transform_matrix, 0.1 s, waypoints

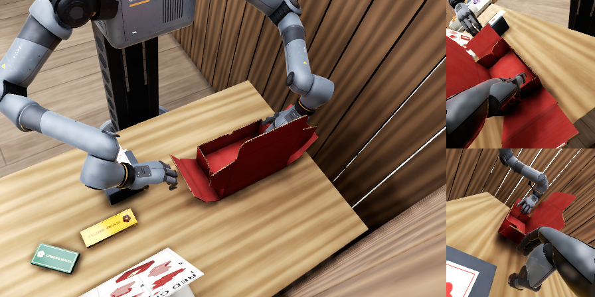R 479 -207 99, 5 20 -98, 23 95 21, 49, tips 17 14 124, 27 80 125, 6 80 125, -16 80 121. L 523 257 77, 3 33 -94, 7 94 33, 0, tips 67 -95 79, 27 -81 105, 6 -85 111, -16 -79 106. Base. Camera 891 -428 1055, -36 40 -84, 56 81 14
right matrix: -0.971 0.232 0.054 0.479 0.238 0.950 0.203 -0.207 -0.005 0.210 -0.978 0.099; gripper: 0.049; thumb: 0.017 0.014 0.124; index: 0.027 0.080 0.125; middle: 0.006 0.080 0.125; ring: -0.016 0.080 0.121
left matrix: -0.997 0.066 0.032 0.523 0.073 0.941 0.330 0.257 -0.009 0.331 -0.944 0.077; gripper: 0.000; thumb: 0.067 -0.095 0.079; index: 0.027 -0.081 0.105; middle: 0.006 -0.085 0.111; ring: -0.016 -0.079 0.106
base: 0.000 0.000 0.000

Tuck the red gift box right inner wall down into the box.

right matrix: -0.971 0.233 0.053 0.481 0.238 0.950 0.200 -0.206 -0.004 0.207 -0.978 0.094; thumb: 0.017 0.013 0.124; index: 0.026 0.080 0.125
left matrix: -0.997 0.072 0.001 0.521 0.068 0.928 0.366 0.262 0.026 0.365 -0.930 0.062; thumb: 0.066 -0.096 0.078; index: 0.027 -0.082 0.106; ring: -0.016 -0.084 0.108
